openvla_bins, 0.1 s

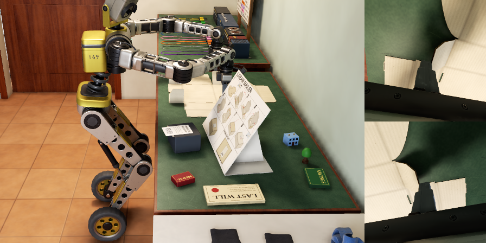R 206 -131 2173, -2 90 44, 4 44 -90, 0. L 188 -299 2509, -3 89 45, 5 45 -89, 0. Base. Camera 915, 3 -90 -44

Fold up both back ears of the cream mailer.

127 120 136 128 128 128 0 128 130 116 128 128 128 0 128 128 128
